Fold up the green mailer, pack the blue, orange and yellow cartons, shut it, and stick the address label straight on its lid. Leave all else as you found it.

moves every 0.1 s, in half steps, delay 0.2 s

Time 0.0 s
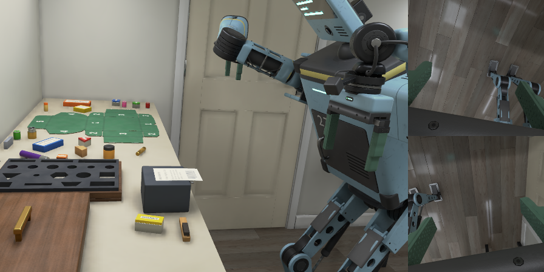C516 R537552667500600500467500594110e524514592 L575556420501600500466500594110e651504406

hold
R500494500e497504504 L500492500e503486505
R502478500500500502500e496502510 L500476500500500502500e506458511
R502462502e498490512 L500458502e508434515
R502452502e502478511 L502448502e507424517
R500454500e505476507 L502452500e503428517
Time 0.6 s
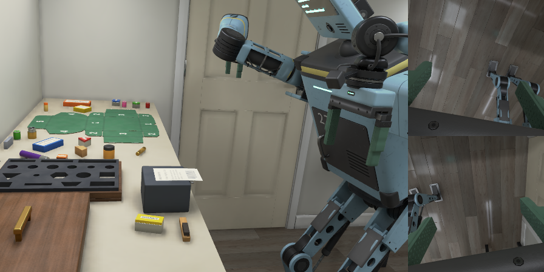C516 R537548667499600500467499594110e524514593 L575552420500600500466500594110e651500408

R498460498e508478503 L500464498e502434514
R498478498e506492503 L498482498e496452511
R498496500500500498500e500510502 L498500500500500498500
hold
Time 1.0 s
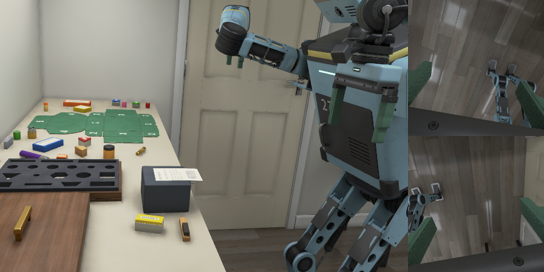C516 R537538667499600500466499594110e525509595 L575543420500600500466500594110e652484411

hold
L500496500
hold
hold
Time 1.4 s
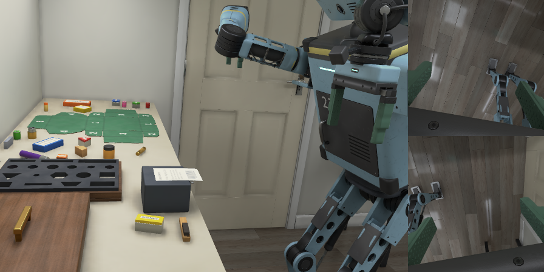C516 R537539667500600500466500594110e525510595 L575544420501600500466500594110e651482412

hold
R502500502500500498500
R505502505503500496500
R507504507505500497500
R509504510505500497500e497514506
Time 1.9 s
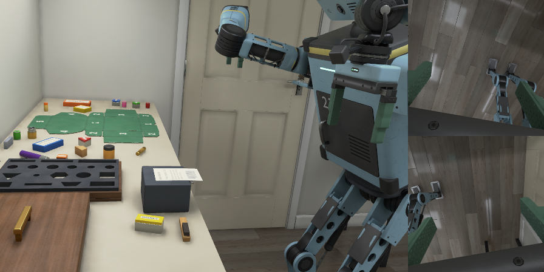C516 R538539667501600501466500594110e525510595 L575543420501600500466500594110e651482412

R512502512505500495500e496520510
R514504514505500493500e496522511
R515504517508500491500e496522510
R517504517508500489500e496526511
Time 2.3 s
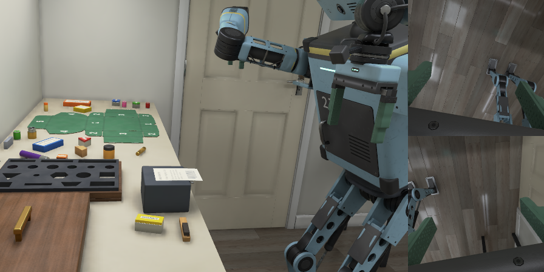C516 R540539670504600505466497594110e524513596 L575543420501600500466500594110e651482412

R521502520508500489500e497526516
R525502522510498488500e497532516
R527502523512498488500e498538514
R527500523513500486500e499540518
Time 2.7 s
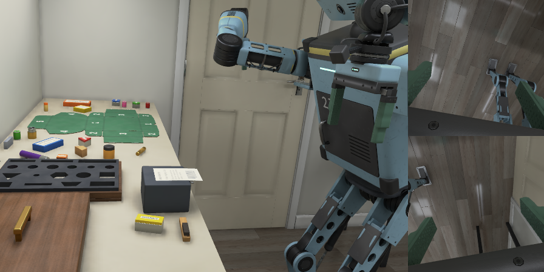C516 R544540674512599511466494594110e524519599 L575543420501600500466500594110e651482412

R528498525513500484500e501540520
R530496527513498482500e502542523
R534492528514498480500e504544525
R534488528516498478500e506546525
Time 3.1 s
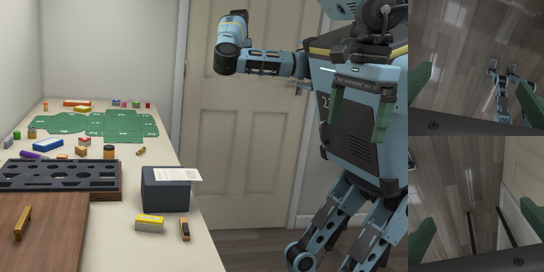C516 R550540679523595520464489593110e523527603 L575543420501600500466500594110e651482412

R536486528516498478500e507550528
R536482526516496476500e509550530
R536476526516496474500e513550531
R536472526517496472500e517552533
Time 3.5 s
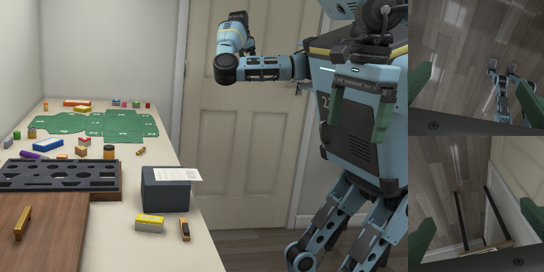C516 R558537685538587531460485590110e525537608 L575543420501600500466500594110e651482412

R536468524519498471500e518552536
R533462522519498469500e522554536
R529456519520496467500e526550539
R528452517518496467500e529548541
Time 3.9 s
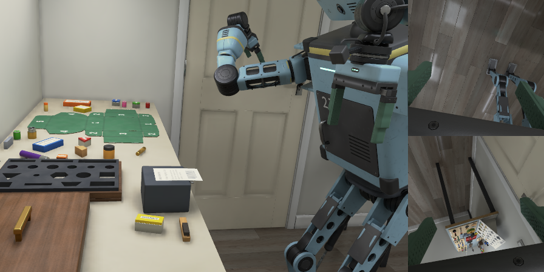C516 R566531691554572544454482587110e528549616 L575544420501600500466500594110e651482412

R524448512518496465500e533550544
R521442508520496463500e537546545
R513440504521496461500e541544545
R506436499519498459500e543540548
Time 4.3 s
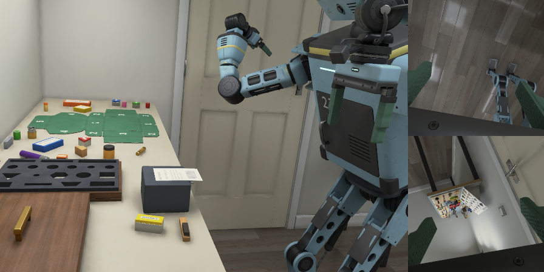C516 R571519694569548554447483583110e534559625 L575543420501600500466500594110e651482412

R499434494519498457500e547536548
R492432488520498455500e551532549
R485432481520498453500e551528549
R478434474520500453500e552524549
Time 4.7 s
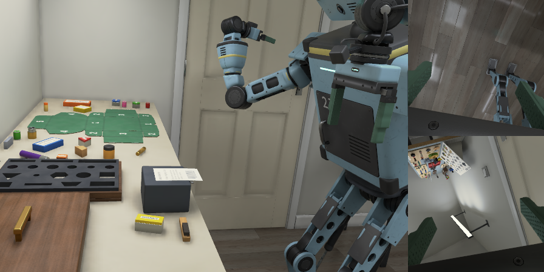C516 R572505693578515561440488579110e544568635 L575543420501600500466500594110e651482412

R469434468522500451500e554516552
R460438463522502451500e556510552
R449446455523504449500e556506550
R443452444525506447500e555500548
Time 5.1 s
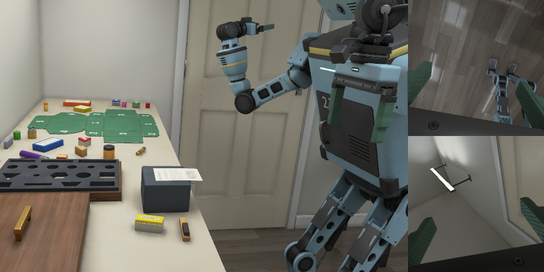C516 R566491686576476560437498578110e555573647 L575543420501600500466500594110e651482412

R434460432529508448500e555496548
R427468419533512447500e553490545
R420482399542518446500e552488541
R414502374554522446500e550488539
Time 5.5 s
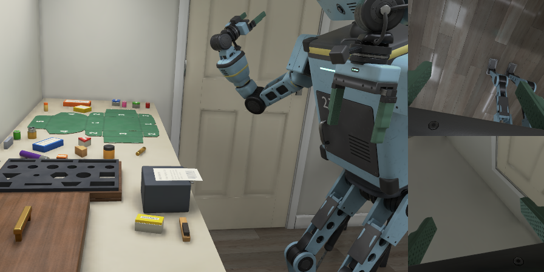C516 R552481673562437547443506582110e567573657 L575543420501600500466500594110e651482412

R407528352564526446500
R409556343571526451500
R415582346572524457500e537486522
R419608353574522460500e530494515
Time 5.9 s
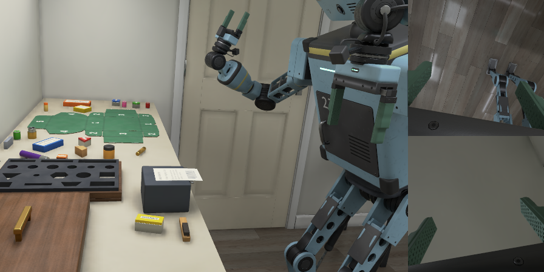C516 R533484644533406504458489590110e578571666 L575543420501600500466500594110e651482412

R422634359574518460500e526494513
R417662364575516454500e521494510
R410674375568512445500e510498504
R404658395547508437500e491508492
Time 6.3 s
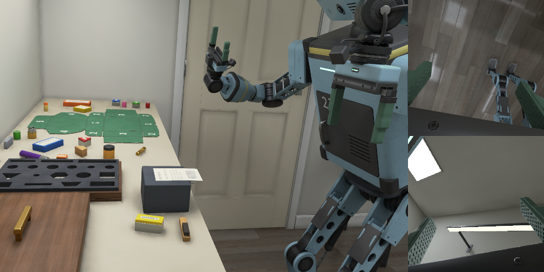C516 R515510612501414450462453580110e585569670 L575543420501600500466500594110e651482412

R403608417522504439500e471516481
R406562429504500440500e458516473
R414532435492498442500e452514470
R426518435489494445500e450510469
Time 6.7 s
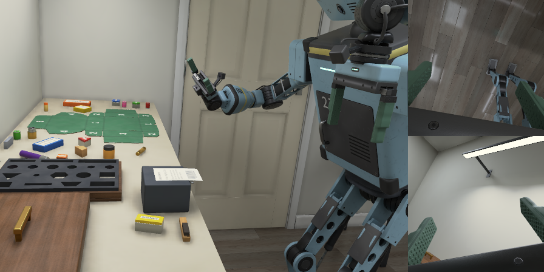C516 R495540590465440428443453567110e583570668 L575543420501600500466500594110e651482412

R435516430489490447500e448506469
R444516424491488448500e447502467
R453516419493488448500e447498467
R462518414496486449500
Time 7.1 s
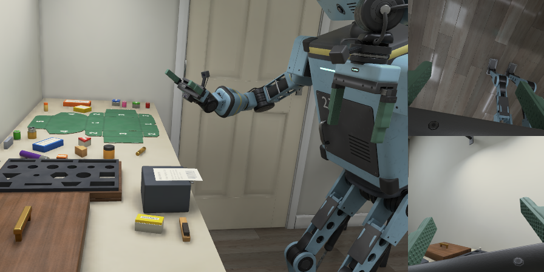C516 R480545575447453430426485566110e572573661 L575543420501600500466501594110e651482412

R473520410500484451500
R480520412502484452500
R491520411506482452500
R501522413510482455500
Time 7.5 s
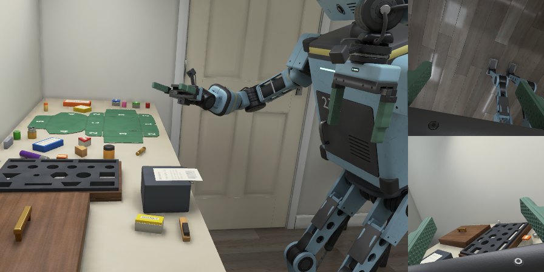C516 R472551556440474424420515558110e561572653 L575543420501600500466501594110e651482412

R510526417511484457500
R517526422515484458500e455472468
R524526429519484461500e456464470
R531528438520484463500e458460475
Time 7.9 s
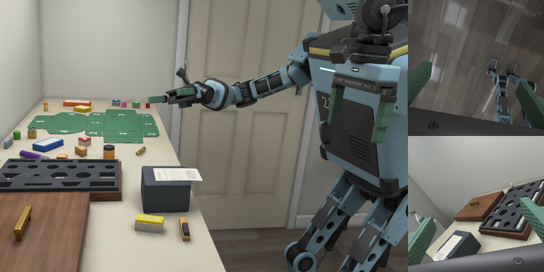C516 R473557538445499416422538550110e550567646 L575543420501600500466501594110e651482412

R533530449522486465500e462458475
R534532457526488466500e464458476
R536526466527490470500e466454474
R539530474529492470500e471456477
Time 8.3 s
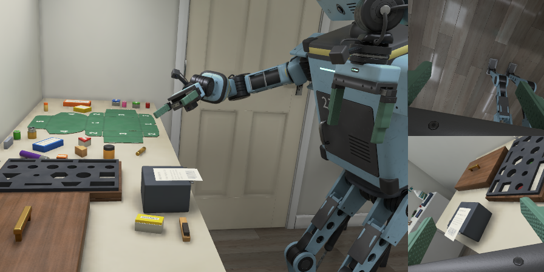C516 R480563525458527413430551550110e541559640 L575543420501600500466500594110e651482412

R537526484529492472500e473454479
R536528492531494475500e475454480
R534524502530496477500e479456482
R531518507530498479500e481454483
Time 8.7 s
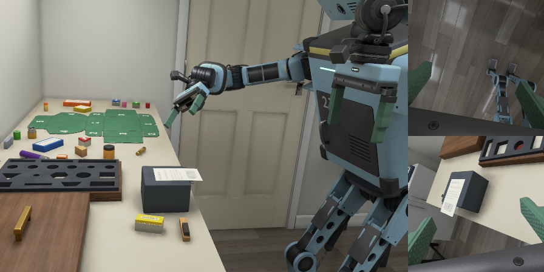C516 R488570520472553420438554557110e534549635 L575543420501600500466500594110e651481412

R530520515532498481500e483454483
R527516521531500483500e486454486
R524512524531502485500e488456486
R522510528529502487500e490458486
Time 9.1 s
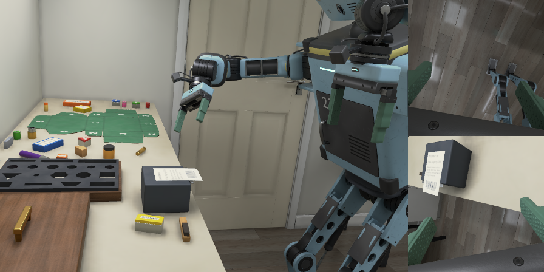C516 R494574523483574435445548569110e530540631 L575543420501600500466500594110e651482412

R521508534529502487500e492458488
R518504536528504489500e494458489
R516502535528504489500e496462489
R514498535526504490500e497464491
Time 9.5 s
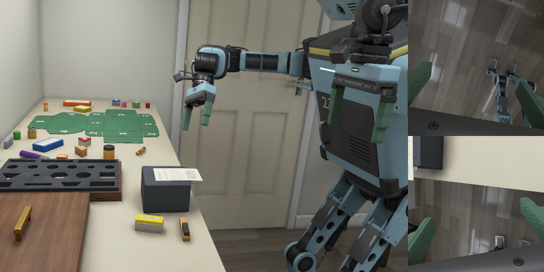C516 R499576530490588453451536579110e528530629 L575543420501600500466500594110e651482412

R510496536524506492500e497466491
R510494536523506494500e499468494
R510492534521506493500e499468492
R508492534521506493500e501470494
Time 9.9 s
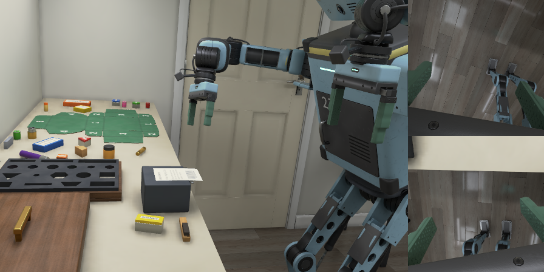C516 R502576538494596472457523587110e527522627 L575543420501600500466500594110e651482412

R507494532519506495500e501476494
R506492527517504497500e502478498
R506492525515504496500e501480494
R506492523513504496500e502480498
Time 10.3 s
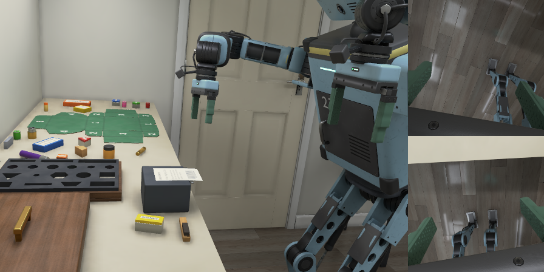C516 R504574545497599486462512592110e528516626 L575543420501600500466500594110e651482412

R505492521511504498500e502482498
R503494519511504498500e502484498
R502492512509504497500
R502496511506502499500
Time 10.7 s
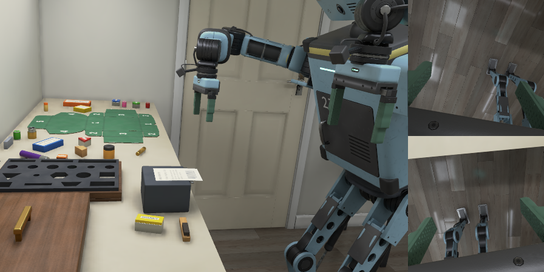C516 R505572550499600496465504594110e528511626 L575543420501600500466500594110e651482412

R501498508
R501498504502500500500
hold
R500500500
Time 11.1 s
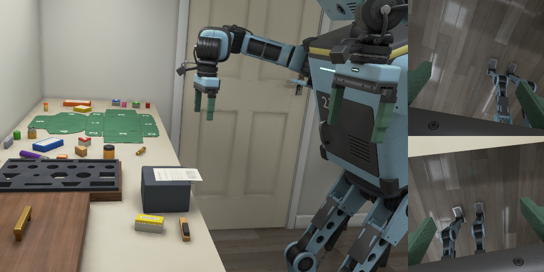C516 R505571552500600499466500594110e528510625 L575543420501600500466500594110e651482412

hold
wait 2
L500500498
L503500496500498500500
L505502493502496500500
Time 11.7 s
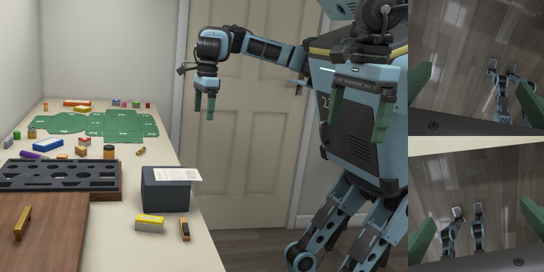C516 R505571552500600500466500594110e528510625 L575543420501600500466500594110e651482412

L510504491502494502500
L512508488502494502500e519506497
L515508484504492503500e520504499
L517510483506490503500e525510496
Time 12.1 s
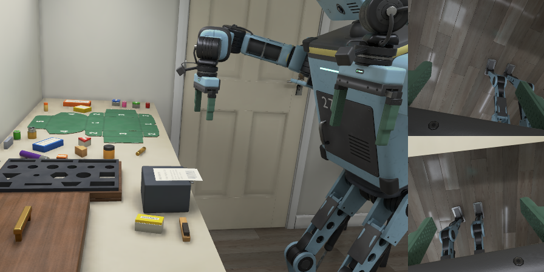C516 R505571552500600500466500594110e528510625 L577544419500600501463499593110e653483411

L521514483506488501500e527516494
L523516482506488501500e529518495
L523520482508486503500e532522493
L523522484509486506500e536526492
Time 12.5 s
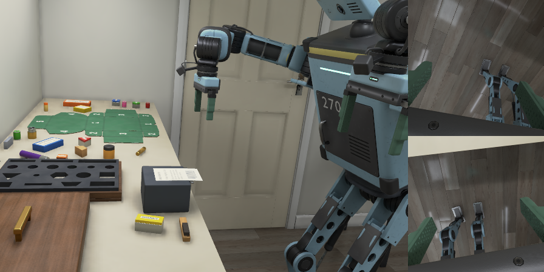C516 R505571552500600500466500594110e528510625 L581547415498600505456495590110e658485410

L523526486511486504500e534528492
L522532490514486502500e532530493
L521534495513486504500e532538493
L518538501513488504500e530544491
